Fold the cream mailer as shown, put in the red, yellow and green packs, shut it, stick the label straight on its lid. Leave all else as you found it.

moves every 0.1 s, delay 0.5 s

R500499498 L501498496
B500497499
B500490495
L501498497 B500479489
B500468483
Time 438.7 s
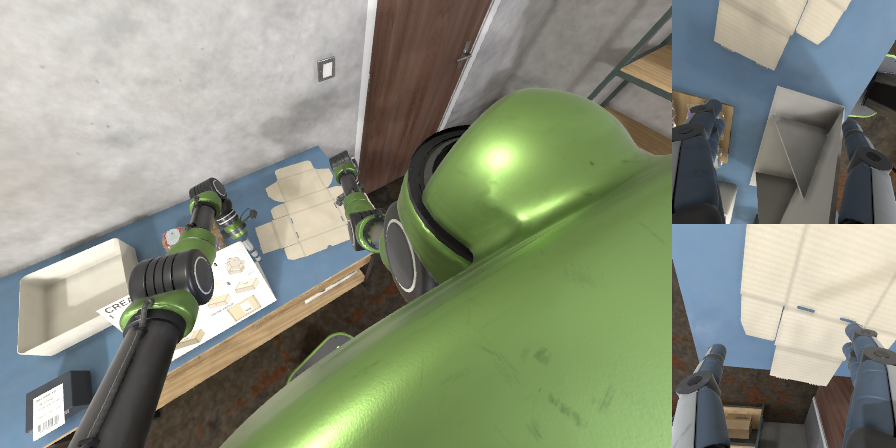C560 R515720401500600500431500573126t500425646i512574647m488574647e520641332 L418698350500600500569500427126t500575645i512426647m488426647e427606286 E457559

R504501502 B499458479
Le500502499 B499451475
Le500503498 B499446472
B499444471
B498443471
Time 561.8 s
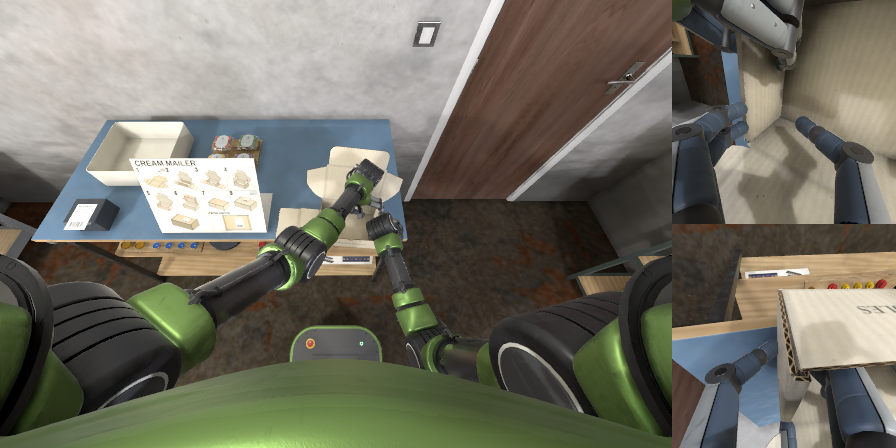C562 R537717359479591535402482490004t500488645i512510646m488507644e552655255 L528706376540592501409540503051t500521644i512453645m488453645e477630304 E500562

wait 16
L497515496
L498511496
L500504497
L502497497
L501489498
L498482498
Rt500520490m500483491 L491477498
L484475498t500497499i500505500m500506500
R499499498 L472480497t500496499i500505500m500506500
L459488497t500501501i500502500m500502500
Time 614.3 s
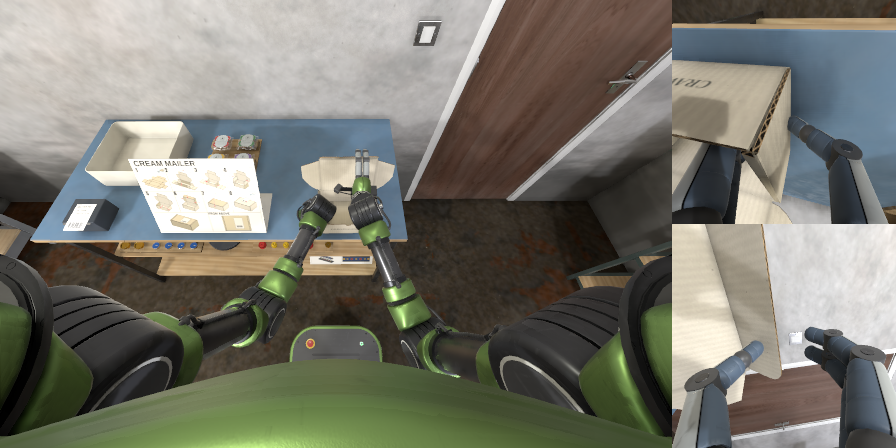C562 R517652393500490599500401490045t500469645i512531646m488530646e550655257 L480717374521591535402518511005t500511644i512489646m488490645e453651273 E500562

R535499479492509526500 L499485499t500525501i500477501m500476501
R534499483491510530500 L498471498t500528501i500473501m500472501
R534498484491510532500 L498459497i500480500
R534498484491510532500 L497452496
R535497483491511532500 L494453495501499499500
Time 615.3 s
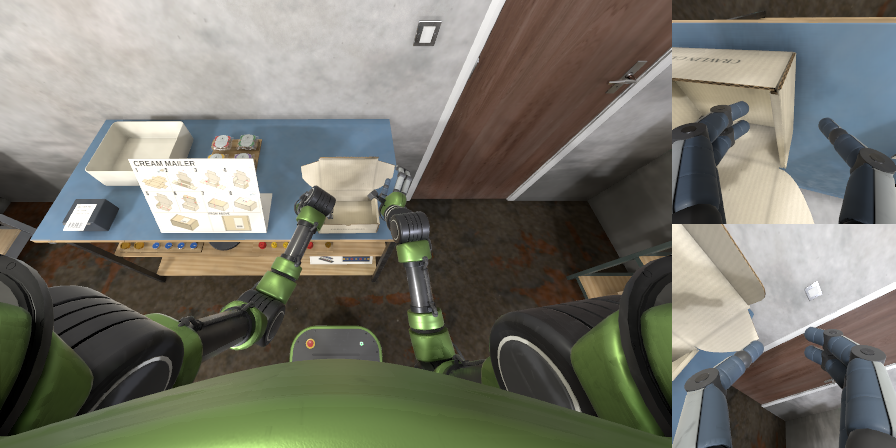C562 R543653376515507599543410500045t500469645i512530646m488530646e554655238 L480706373521591535402518511077t500548646i512454647m488454647e452652272 E500562

R538498483494510532500 L438483469518457488500
R538499483494510533500 L438483468519456488500
R539499483494510533500 L438483468519456489500
R537499484495509531500 L438483468519456489500
R533499485496508528500 L438483468519456489500
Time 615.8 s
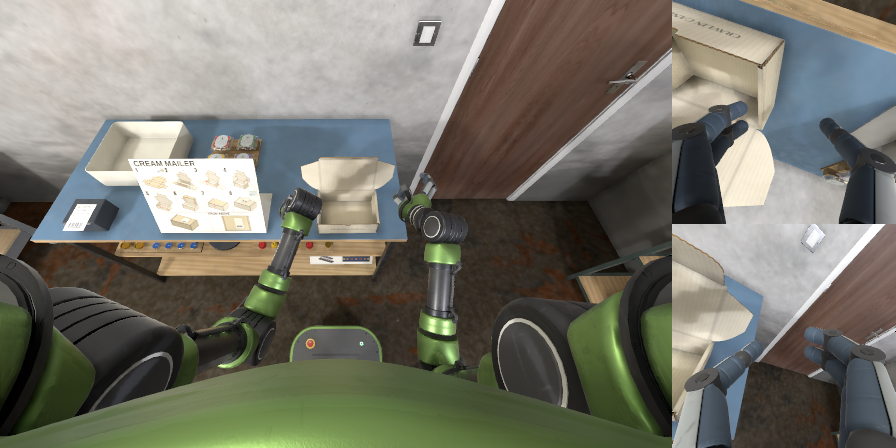C562 R559653369521530593581442500045t500469645i512530646m488530646e552654236 L467693367516584552405528485079t500549646i512453647m488452647e447654262 E500562

R525499488498506521500 L438483467519456489500
R518500491498504515500 L439483467519456489500
R510499495499502508500 L439483467520455490500
L439483467520455490500
L440483467521455490500
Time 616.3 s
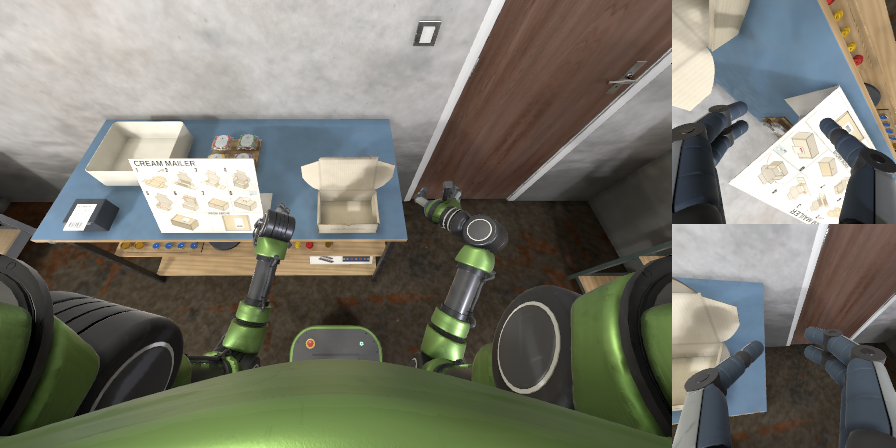C562 R574653363516546587598483491045t500469645i512530646m488530646e548654239 L441686356490567574434551445079t500549646i512453647m488452647e441655243 E500562

R500500499 L440483467521455491500
L440483466521455491500
L440483466522455492500
L441483465523455492500
L441484465524455493500
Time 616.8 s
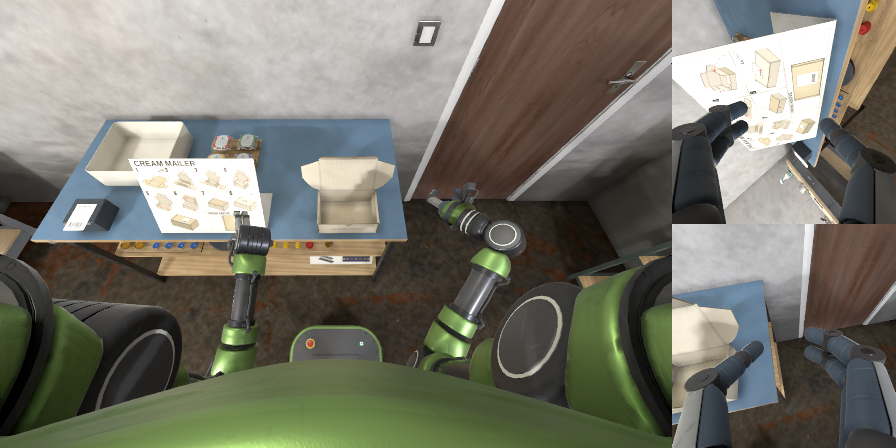C562 R580653360511550586599500487045t500469645i512530646m488530646e548655242 L416679343452550572483575436079t500549646i512453647m488452647e441653230 E500562

L441483464524455493500
L441483463525455494500
L441484463526455494500
L441484462526455495500
L441484461527455496500
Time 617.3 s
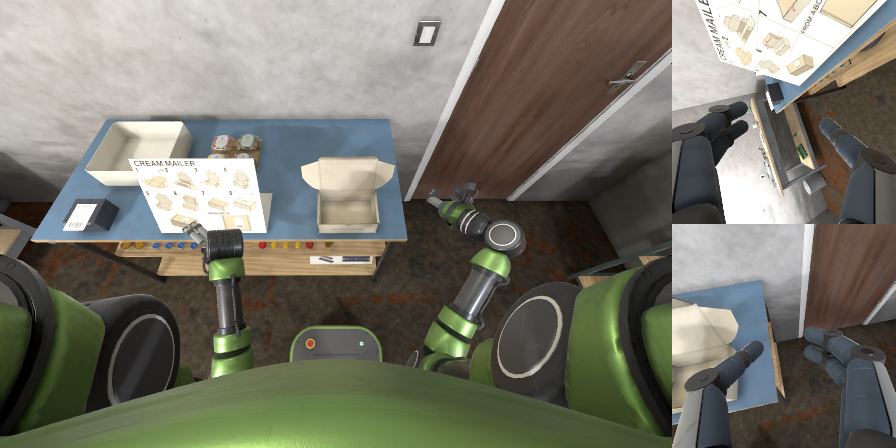C562 R580653360511550586599500487045t500469645i512530646m488530646e548655242 L393672330423541548523589461079t500549646i512453647m488452647e446653227 E500562

L442484460527456497500
L442484459527456498500
L442484459527456498500
L442484458528456499500
L442483457528456499500
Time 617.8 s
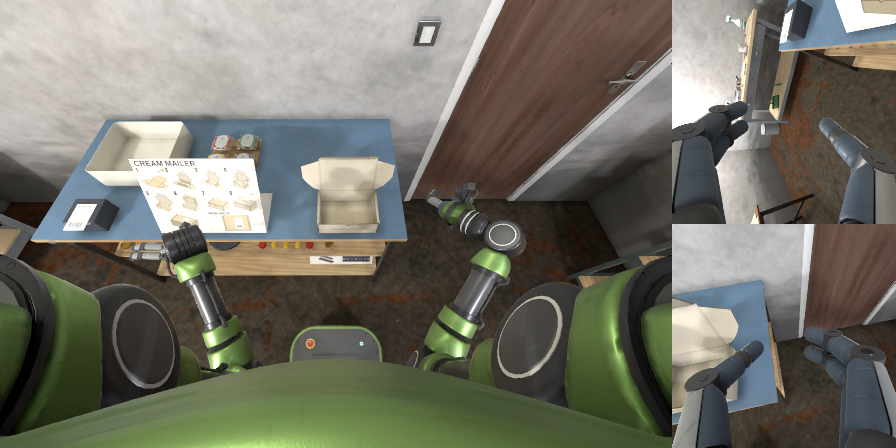C562 R580653360511550586599500487045t500469645i512530646m488530646e548655242 L366665313408540503539590520079t500549646i512453647m488452647e450654235 E500562

L442483456528456500500
L445484458527458500500
L461488469520470500500
L479493482511483500500
hold
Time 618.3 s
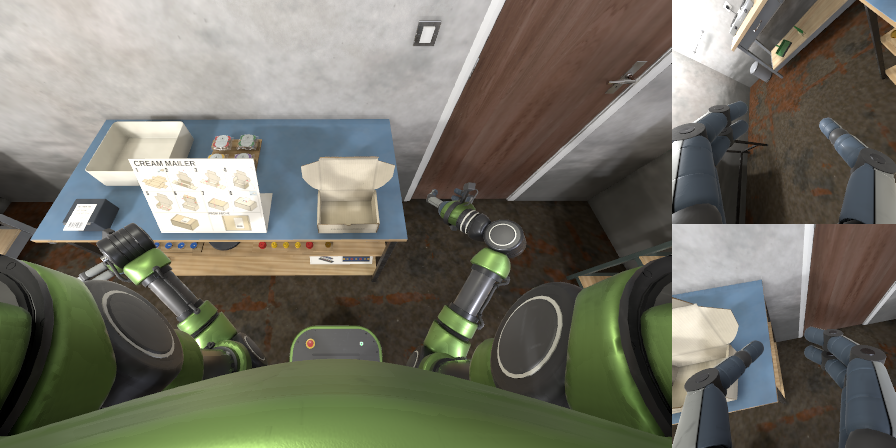C562 R580653360511550586599500487045t500469645i512530646m488530646e548655242 L343659296420549465513570570079t500549646i512453647m488452647e444655248 E500562

hold
L501498499500500501500
hold
hold
L482495484509486500500
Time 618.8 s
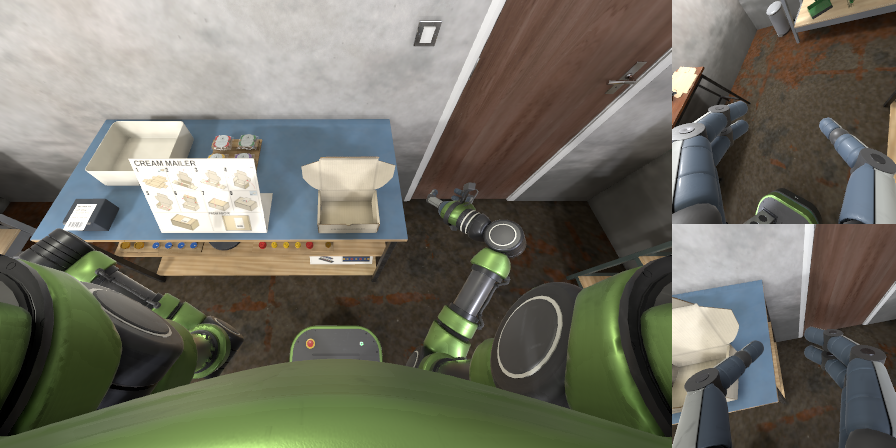C562 R580653360511550586599500487045t500469645i512530646m488530646e549655242 L327655283440562450479548585079t500549646i512453647m488452647e429654257 E500562

L464490470518473500500
L449485458525461500500
L444484453528457500500
L443483451529456501500
L444482451529455501500
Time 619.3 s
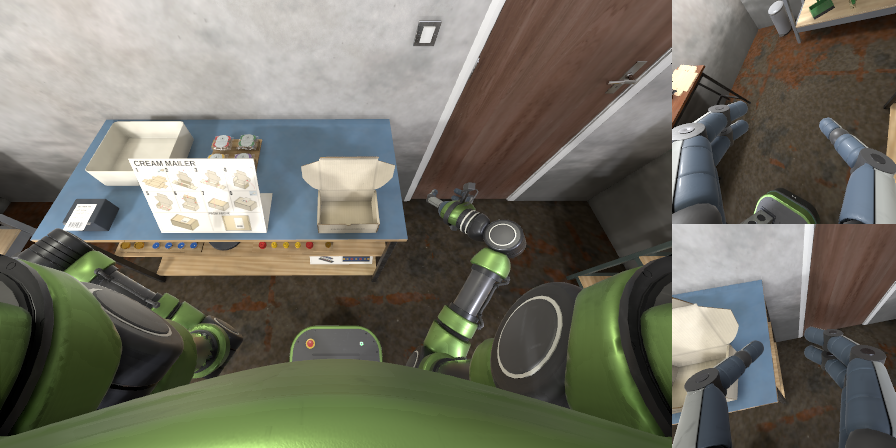C562 R580653360511550586599500487045t500469645i512530646m488530646e548655242 L327655283440562450477547585079t500549646i512453647m488452647e429654257 E500562

L448483453528457501500
L454484457526461501500
L465487466521469501500
L475490475515478501500
L487494486508488501500
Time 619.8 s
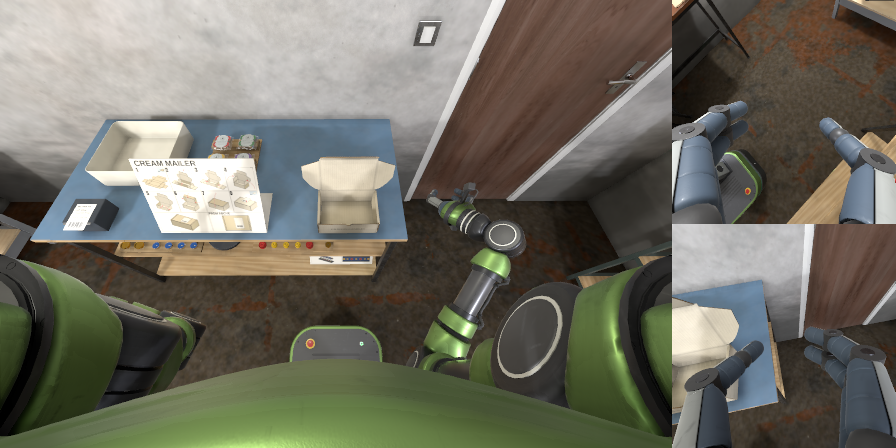C562 R580653360511550586599500487045t500469645i512530646m488530646e549655241 L307650267468580450433519572079t500549646i512453647m488452647e409648260 E500562

L495497493
hold
hold
hold
hold
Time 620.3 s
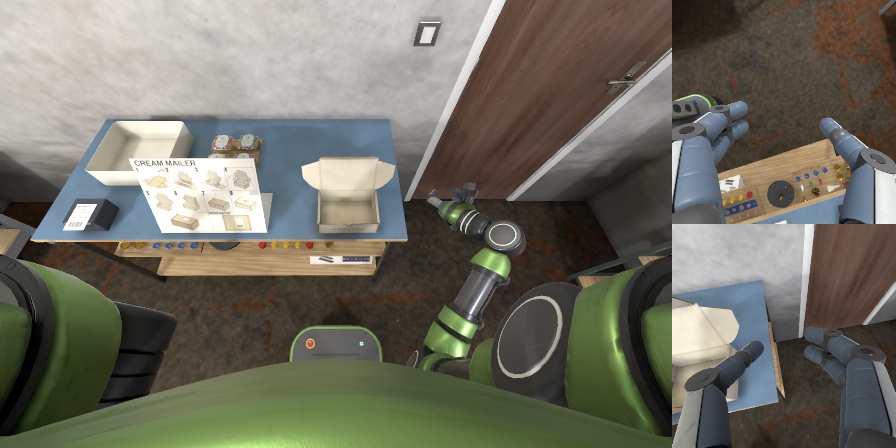C562 R580653360511550586599500487045t500469645i512530646m488530646e549655242 L292645253488594467407501537079t500549646i512453647m488452647e389638256 E500562

hold
hold
R502500499 L502499499
hold
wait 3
B500501498
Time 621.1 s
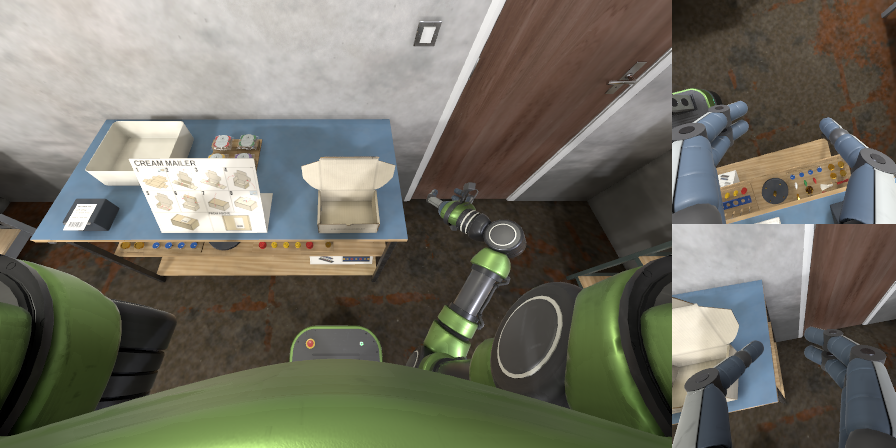C562 R580653360511550586599500487045t500469645i512530646m488530646e549655242 L291645252488594468406500535079t500549646i512453647m488452647e387637255 E500562

B499503493
B499507484
B498512475
B498516466
B497519458
B497523451
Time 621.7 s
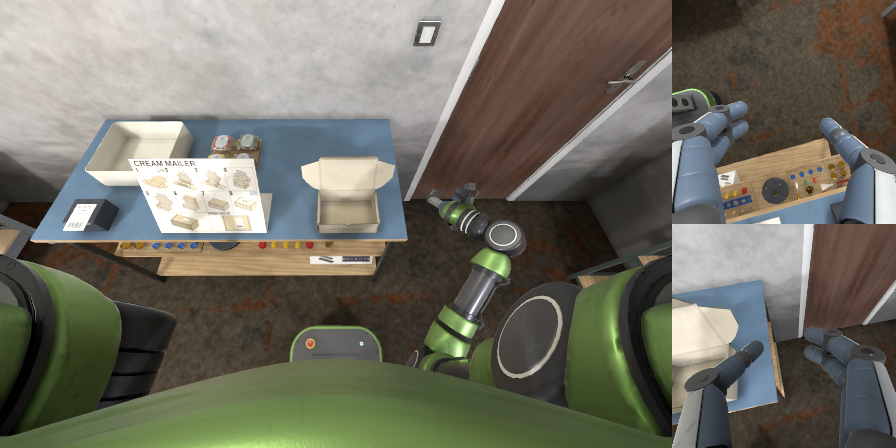C562 R580653360511550586599500487045t500469645i512530646m488530646e549655242 L291645252488594468406500535079t500549646i512453647m488452647e387637255 E500562

B496526444
B496529437
B496531431
B497534426
B496536421
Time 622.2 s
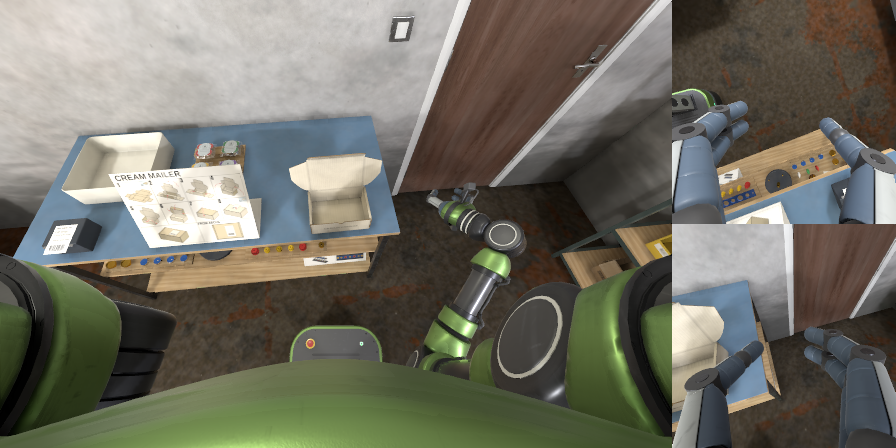C562 R580653360511550586599500487045t500469645i512530646m488530646e550655243 L291645252488594468406500535079t500549646i512453647m488452647e388637254 E500562

B496538418
B496539415
B496540414
B496541413
B496540413
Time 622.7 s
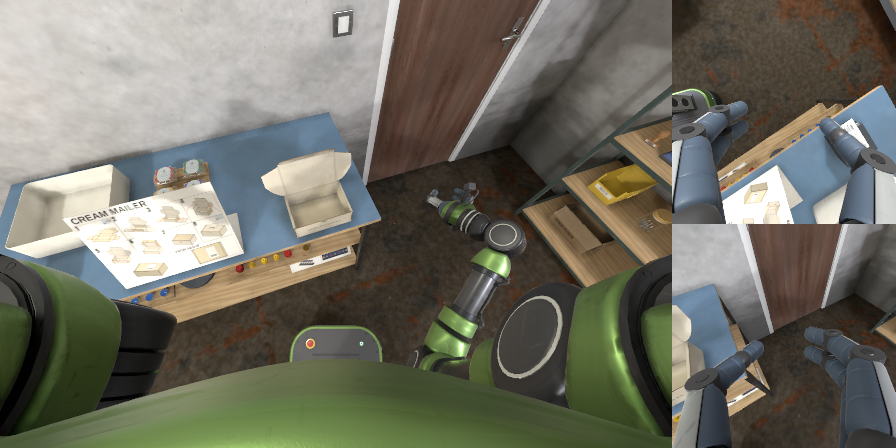C562 R580653360511550586599500487045t500469645i512530646m488530646e550655244 L291645252488594468406500535079t500549646i512453647m488452647e388637253 E500562

B496540414
B496539416
B496538419
B496535422
B496533426
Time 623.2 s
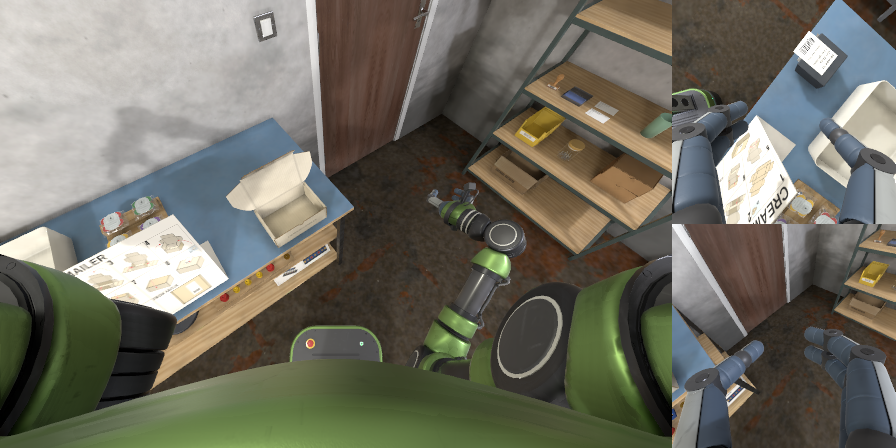C562 R580653360511550586599500487045t500469645i512530646m488530646e550655244 L291645252489594468406500535079t500549646i512453647m488452647e389637253 E500562

B497531432
B497529438
B497526445
B497522452
B497518460
